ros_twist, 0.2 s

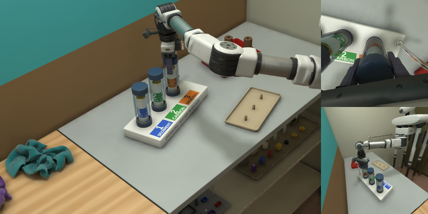R 847 144 1014, 0 0 -100, 65 -76 1, 58. Base. Camera -279 1194 1949, 61 -53 -59, -70 -71 -8

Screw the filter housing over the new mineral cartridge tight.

twist: {linear: {x: 0.000, y: 0.001, z: -0.004}, angular: {x: 0.00, y: -0.01, z: -2.12}}
gripper: {position: 0.048}
cmd_vel: {linear: {x: 0.000, y: 0.000}, angular: {z: 0.00}}
